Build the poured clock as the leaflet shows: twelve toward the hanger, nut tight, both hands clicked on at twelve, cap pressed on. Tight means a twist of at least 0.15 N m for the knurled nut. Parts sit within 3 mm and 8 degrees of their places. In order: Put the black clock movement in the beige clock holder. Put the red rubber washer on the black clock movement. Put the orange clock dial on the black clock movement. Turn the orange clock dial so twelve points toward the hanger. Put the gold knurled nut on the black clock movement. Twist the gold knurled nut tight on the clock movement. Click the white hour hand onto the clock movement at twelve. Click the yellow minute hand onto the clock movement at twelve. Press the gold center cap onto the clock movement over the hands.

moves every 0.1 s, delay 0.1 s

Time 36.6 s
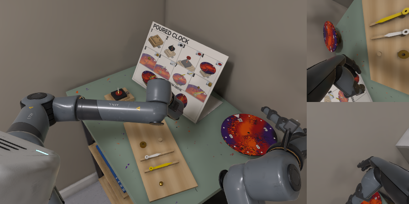C543 R580606354505516599597521492096t517487622i529606623m506607625r482607621e554655243 L510666419471561573417446512030t517477623i526431625m506430625r485429621e417628380

L535502463512518514500m500499500
L535502463512519514500i500499500
L535501463513519514500
L534501463513519514500t500499500
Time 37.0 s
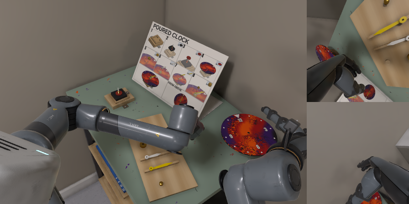C543 R580606354505516599597521492096t517487622i529606623m506607625r482607621e554655243 L524666406480544588433429520031t517477624i526430625m506430625r485429621e435631381

L534501463513519514500
L534502464512519514500
L534502464512518514500
L534501464513518514500
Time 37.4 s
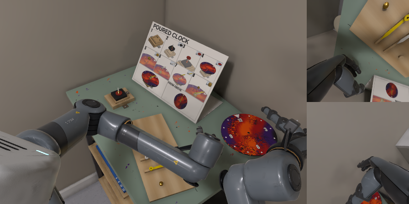C543 R580606354505516599597521492096t517487622i529606623m506607625r482607621e554655243 L542666388502521598460411520030t517476624i526430625m506430624r485429621e453632378

L534501464513519514500
L533501465512519514500
L533502467512519514500e535490482
L532505472512517513500
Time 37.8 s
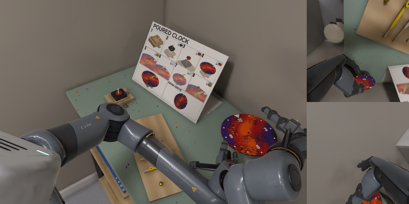C543 R580606354505516599597521492096t517487622i529606623m506607625r482607621e554655243 L556666375523508597482402512030t517476624i526430625m506430624r485429621e470631371

L526515490508512509500
L519525509503506504500
L512526518
L507521516499501500500
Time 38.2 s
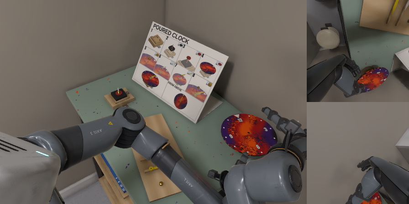C543 R580606354505515599597521492096t517487622i529606623m506607625r482607621e554655242 L570672368542499591500400499030t517476624i526430625m506430624r485429621e479629365

L503512510
hold
L500500500500500500500
hold
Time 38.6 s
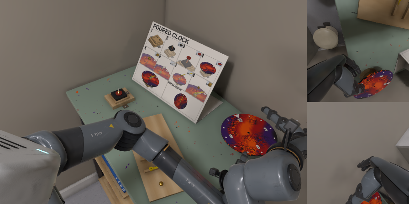C543 R580606354505516599597521492096t517487622i529606623m506607625r482607621e554655243 L572678373543500590500400500030t517476624i526430625m506430624r485429621e479631364

hold
hold
hold
L503502510
L507504520
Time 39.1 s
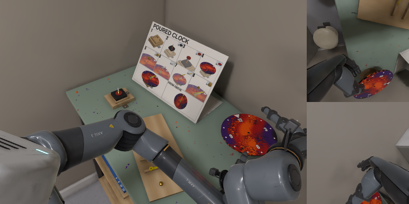C543 R580606354505515599597521492096t517487622i529606623m506607625r482607621e554655243 L572678373543500590500400500030t517476624i526430625m506430624r485429621e479631364

L509503524
L510501521
L508500516
L506500512
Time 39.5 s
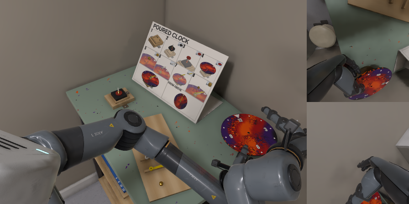C543 R580606354505516599597521492096t517487622i529606623m506607625r482607621e554655243 L576679382543500590500400500030t517476624i526430625m506430624r485429621e480630364

L503500507
hold
hold
hold
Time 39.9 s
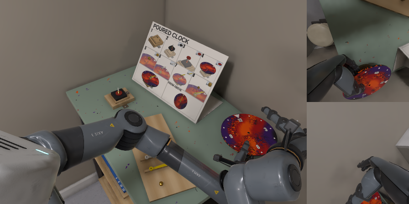C543 R580606354505515599597521492096t517487622i529606623m506607625r482607621e554655243 L577679385543500590500400500030t517476624i526430625m506430624r485429621e480629364

Lt500497500i500503500m500502500r500503500
Lt500495500i500505500m500505500r500505500
Lr500505500
Lt500496500i500505500m500505500r500505500
Lt500496500i500505500m500505500r500505500
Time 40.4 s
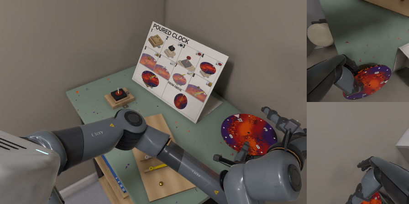C543 R580606354505515599597521492096t517487622i529606623m506607625r482607621e554655243 L577679385543500590500400500021t517472623i525434625m506434624r486434621e480629364

Lt500496500i500505500m500505500r500505500
Lt500496500i500505500m500505500r500505500
Lt500496500i500505500m500505500r500506500
Lt500496500i499505500m500505500r500506500
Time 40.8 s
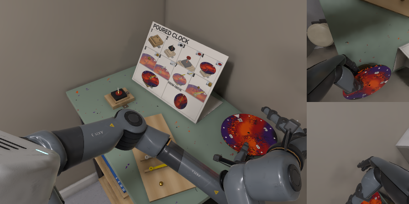C543 R580606354505515599597521492096t517487622i529606623m506607625r482607621e554655243 L577679385543500590500400500010t517467624i525440625m506440624r486440621e480629364

Lt500496500i499506500m500505500r501506500
Lt500496500i499506500m500505500r500505500
Lt500499500m500505500
Lt501486495i499508496m500503498r500503499
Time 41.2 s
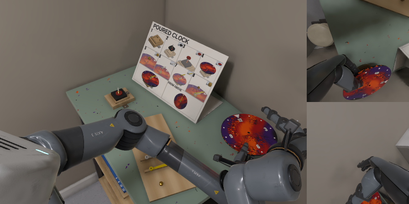C543 R580606354505515599597521492096t517487622i529606623m506607625r482607621e554655243 L577679385543500590500400500003t517465624i524445625m506445625r487446622e480629364

Lt503472487i499514492m500505496r500505498
Lt506462479i498519489m500508494r500506497
Lt506465481
Lt505466482i498522489m500510495
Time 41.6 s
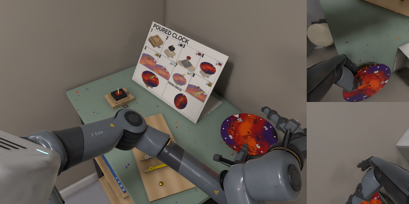C543 R580606354505515599597521492096t517487622i529606623m506607625r482607621e554655243 L577679385543500590500400500000t517461623i524446624m506446624r487448621e480629364

hold
hold
L500499500
L500497499
L500494500
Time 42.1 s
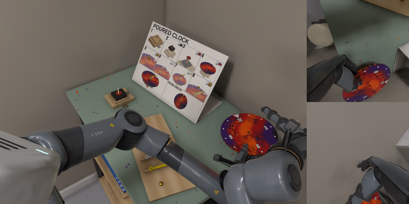C543 R580606354505515599597521492096t517487622i529606623m506607625r482607621e554655243 L577679385543500590500400500000t517461623i524446625m506446624r487448621e480629364

L500491500
L500489500
L500488500
L500488500
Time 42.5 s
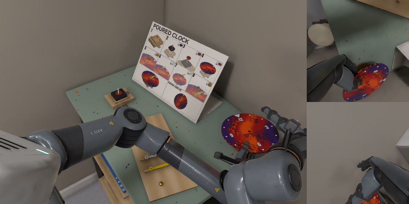C543 R580606354505515599597521492096t517487622i529606623m506607625r482607621e554655243 L577675385543500590500400500000t517461623i524446625m506447624r487448621e480628365

L500489500
L500493500
hold
hold
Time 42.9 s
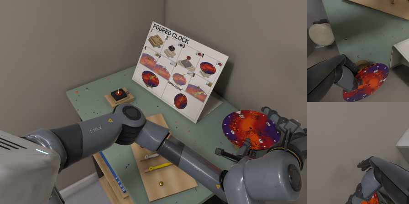C543 R580606354505515599597521492096t517487622i529606623m506607625r482607621e554655242 L577672385543500590500400500000t517461623i524446625m506447624r487448621e480626366

hold
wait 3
L483497498501499500500
L466495496501498501500
L453494496501498501500
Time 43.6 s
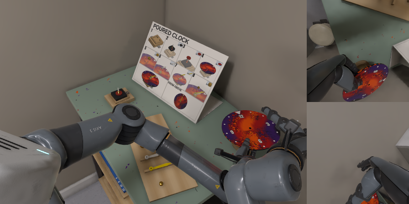C543 R580606354505515599597521492096t517487622i529606623m506607625r482607621e554655242 L575671385543500590500400500000t517461623i524446625m506447624r487448621e478626367

L448492496501497500500e467496523
L445493497501496500500e465495522
L445492498501496501500
L445493501501496501500
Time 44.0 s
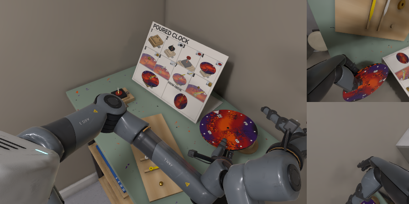C543 R579606354505515599597521492096t517487622i529606623m506607625r482607621e554655243 L553668383540499592501400499000t517461623i524446625m506447624r487448621e464625377

L445493505501496501500
L444494509501496501500
L445495514502496501500
L447496519502495501500t506466482i498523489m500508496
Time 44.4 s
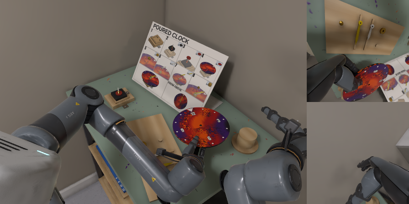C543 R580606354505515599597521492096t517487622i529606623m506607625r482607621e554655243 L530666384536500593503400498000t517461623i524446625m506447624r487449621e446623383

L450496524501495501500
L453497529501496501500
L456498534502496501500
L459499538502496501500
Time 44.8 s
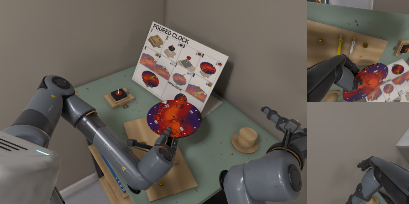C543 R580606354505515599597521492096t517487622i529606623m506607625r482607621e554655243 L508664393530499595505400497000t517461623i524446625m506447624r487449621e425615385

L463501542501496501500
L467501544501497501500
L469502546501497501500
L470502547501497501500
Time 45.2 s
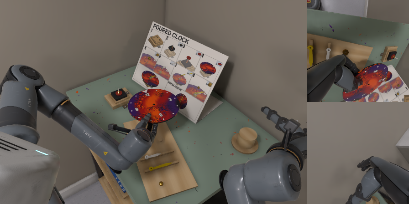C543 R579606354505515599597521492096t517487622i529606623m506607625r482607621e554655243 L491664411526497597506400496000t517461623i524446625m506447624r487449621e408604382

L473502548501497501500
L475503548501498501500
L476503547501498501500
L479502543500498501500
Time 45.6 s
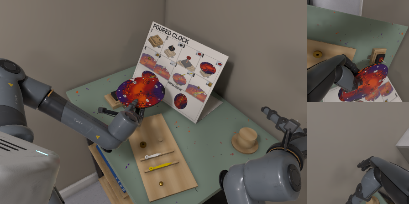C543 R579606354505515599597521492096t517487622i529606623m506607625r482607621e554655243 L479665431522496598508400494000t517461623i524446625m506447624r487449621e400597378

L483502537500498501500e499493499
L487502529
L490501522501499500500
L494501512
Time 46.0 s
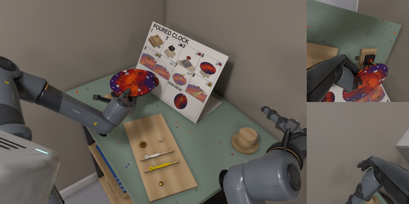C543 R579606354505515599597521492096t517487622i529606623m506607625r482607621e554655243 L471666448519496598509401494000t517461623i524446625m506447624r487449621e399594377

L498499504
hold
hold
hold
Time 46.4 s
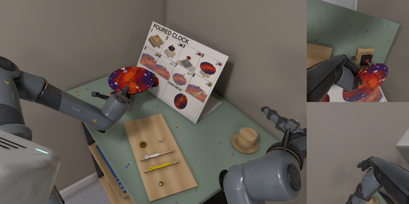C543 R580606354505515599597521492096t517487622i529606623m506607625r482607621e554655242 L469667451519496598509401494000t517461623i524446625m506447624r487449621e399594377

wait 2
L485503496
L470507493501500500500
L465509493
L470509494501500500500
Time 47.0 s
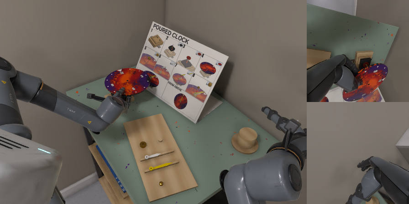C543 R580606354505516599597521492096t517487622i529606623m506607625r482607621e554655242 L466668450519496598509401494000t517461623i524446625m506447624r487449621e396592375

L481511496
L491514498501500500500
L498513500t505466482i498524488r500503499
L500509500
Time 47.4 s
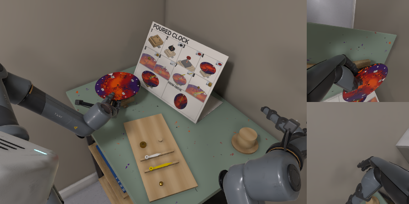C543 R579606354505515599597521492096t517487622i529606623m506607625r482607621e554655243 L455673448519495598509401493000t517461623i524446625m506447624r487449621e394591373

L500508499
L499508499
L500508500
L501509500
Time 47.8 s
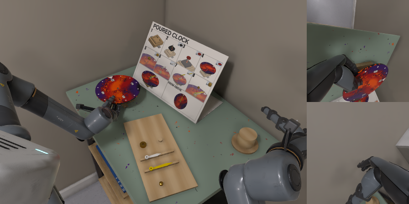C543 R579606354505515599597521492096t517487622i529606623m506607625r482607621e554655243 L454677448518494598509401493000t517461623i524446625m506447624r487448621e395594375

L500508500499500501500
L500505500498500501500
L500502499498500500500
hold
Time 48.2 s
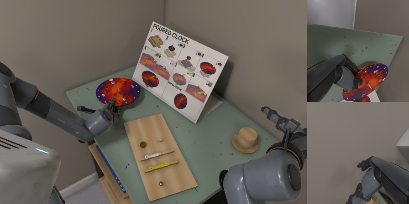C543 R580606354505516599597521492096t517487622i529606623m506607625r482607621e554655243 L454681448518496598510401494000t517461623i524446625m506447624r487448621e396596375

Lm500507497r500505498
L500500500
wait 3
L500500500499500500500
L500501500498500500500
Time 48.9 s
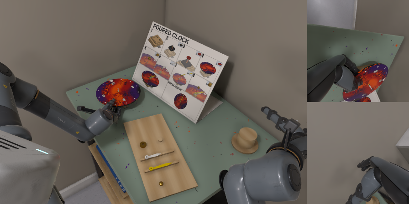C543 R580606354505515599597521492096t517487622i529606623m506607625r482607621e554655243 L454681448518497598510401495000t517461623i524446625m506447624r487449621e396596375

L500501500497500499500
L500502500497500498500
L500501500498500498500
hold
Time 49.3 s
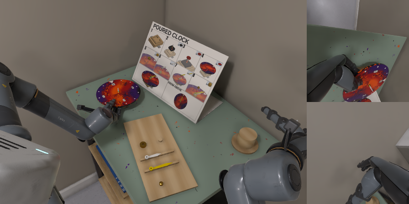C543 R580606354505515599597521492096t517487622i529606623m506607625r482607621e554655243 L454682448519500598509400499000t517461623i524446625m506447624r487449621e395595375

hold
Lt504474488i498518491m500506497r500503499
Lt501491497i499506498m500502499r500501500
Lt500501500i500499500m500499500r500499500
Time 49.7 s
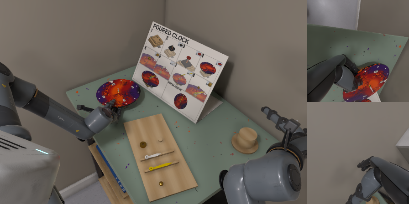C543 R580606354505515599597521492096t517487622i529606623m506607625r482607621e554655243 L455682448519501598508400500000t517462623i524446625m506447624r487448621e395595375

Lt500501500i500499500r500499500
Lt500501500i500498500m500498500r500498500
Lt500501500i500498500m500497500r500497500
Lt500505500i501493500m500493500r499493500
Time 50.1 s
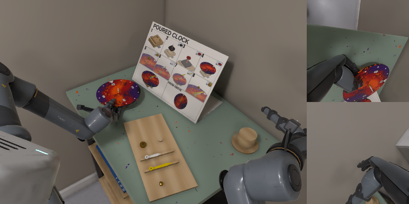C543 R580606354505515599597521492096t517487622i529606623m506607625r482607621e554655243 L455682448519501598508400500003t517464623i524444625m506446624r487447621e395595375

Lt500510500i501490500m500488500r499492499
Lt500508500i501492500m500486501r499491500
Lt500504500m500485501r499492500
Lm500485501
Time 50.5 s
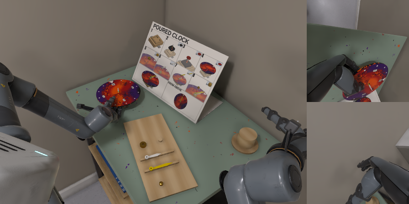C543 R580606354505515599597521492096t517487622i529606623m506607625r482607621e553655242 L455681448519501598507400499019t517473623i525434625m506440623r486437621e395594375

Lm500486501
Lm500486502
Lm500486502
L499508496m500486503
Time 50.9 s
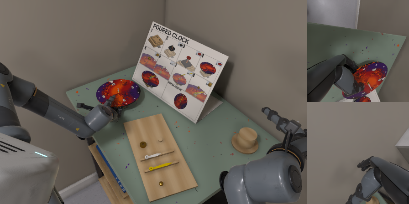C543 R580606353505515599597521492096t517487622i529606623m506607625r482607621e553655242 L455680448518501598507400499021t517473623i525434625m506437623r486433621e395594375

L497508489
L495508480m500486502
L493506471m500487502
L493503467
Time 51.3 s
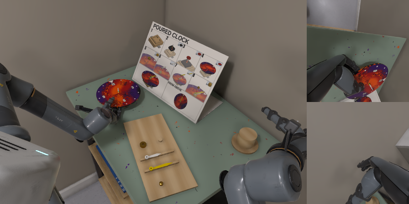C543 R580606354505515599597521492096t517487622i529606623m506607625r482607621e553655242 L454680446518500598507400499023t517473623i525434625m506434624r486433621e394593374

L494490472
L495476480
L497468487m500502499
L499470490m500510499
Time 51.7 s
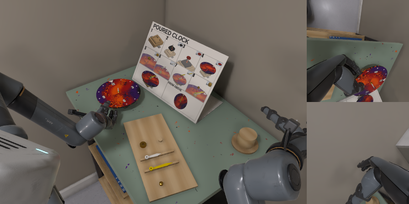C543 R579606354505516599597521492096t517487622i529606623m506607625r482607621e554655243 L452673434519502598508400500029t517473623i525434625m506422626r486433621e391587370

L500482494m500511499
L500494499
hold
hold
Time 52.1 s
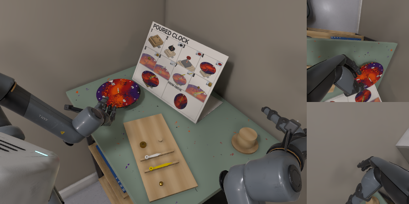C543 R580606354505515599597521492096t517487622i529606623m506607625r482607621e554655243 L452667432519501598508400500023t517473623i525434625m506433625r486433621e389581366

hold
Lt500504501i501495501m500504497r500501500
Lt500516502i502482502m500516486r501512493
Lt500530501i503469501m500523467r502523477
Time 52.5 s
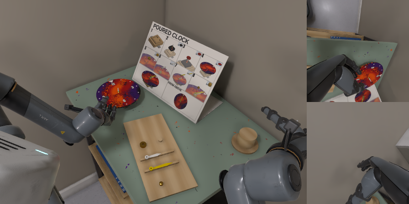C543 R580606354505515599597521492096t517487622i529606623m506607625r482607621e554655243 L452667432519501598508400500025t517475624i526431626m506436623r486434621e389581366

Lt500532499i503468498m500517458r501525458
Lt500525496i502479496m500507470r500515458
Lm500501486r500504473
Lm500500495r500499487
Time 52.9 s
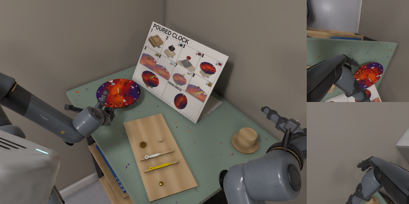C543 R580606354505515599597521492096t517487622i529606623m506607625r482607621e554655243 L452667432519501598508400500067t517510623i529396624m506457580r487461575e389581366

Lm500499496r500499494
Lr500499497
Lt500501500
Lm500500499
hold
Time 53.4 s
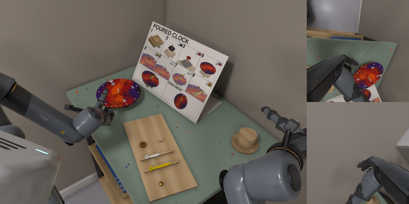C543 R580606354505515599597521492096t517487622i529606623m506607625r482607621e554655243 L452667432519501598508400500071t517513622i529395624m506456576r487460567e389581366

Li500501500
L503497504501497495500t500495501i499504501
L508493511502492489500i499506501
L513490518504488484500t500496501
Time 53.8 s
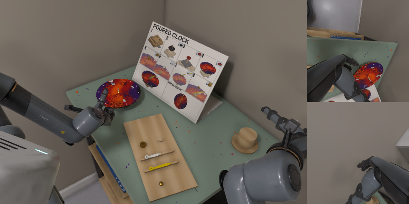C543 R579606354505515599597521492096t517487622i529606623m506607625r482607621e554655243 L452667432517500599505400499069t517512622i529396624m506456575r487460567e389581367

L516489521505486481500t500497501
L516488521505485479500
L515487520504485477500
L515487518504486477500
